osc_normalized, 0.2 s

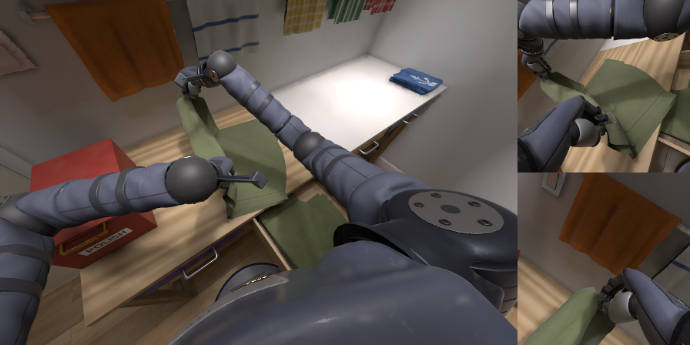R 721 -49 382, 31 25 -92, 88 29 37, 0, tips 16 47 121, 19 62 126, 4 58 125, -13 53 122, -27 55 109. L 375 -57 305, 0 0 -100, -90 43 0, 0, tips 13 -58 117, 23 -57 126, 3 -51 124, -12 -48 122, -27 -51 109. Base. Head -25 55. Camera 116 -30 724, 52 -24 -82, -42 -91 0

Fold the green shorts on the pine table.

[0.007, -0.097, -0.063, 0.023, 0.019, -0.012, 1.00, 0.000, 0.000, 0.000, 0.000, 0.000, 0.000, 0.000, 0.000, 0.000, 0.000, 0.000, 0.000, 0.000, 0.000, 0.000, 0.000, -0.063, -0.042, 0.012, -0.006, -0.036, 1.00, 0.000, 0.000, 0.000, 0.000, 0.000, 0.000, 0.000, 0.000, 0.000, 0.000, 0.000, 0.000, 0.000, 0.000, 0.000, 0.000, 0.000, 0.000, 0.000, 0.000]
